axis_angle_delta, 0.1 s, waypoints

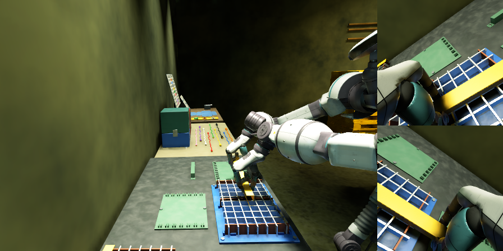R 665 -112 83, -12 0 -99, 99 0 -12, 6, tips 22 38 153, 24 73 154, 9 56 79. L 668 122 84, -12 0 -99, -99 1 12, 6, tips 21 -38 153, 24 -74 155, 9 -56 78. Base. Camera 869 1078 558, 3 -98 -20, -100 -3 -4

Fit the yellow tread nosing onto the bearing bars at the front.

right position: -7.9 9.0 0.0; rotation: 0.14 0.96 0.22 1.2; gripper: 0.0; thumb: 0.5 3.6 -1.5; index: 0.7 -3.4 -1.7; middle: 0.0 0.0 0.0
left position: -7.9 10.0 0.0; rotation: -0.05 0.93 0.36 0.8; gripper: 0.0; thumb: 0.5 -3.7 -1.5; index: 0.7 3.6 -1.7; middle: 0.0 0.0 0.0
base: 0.0 0.1 0.0
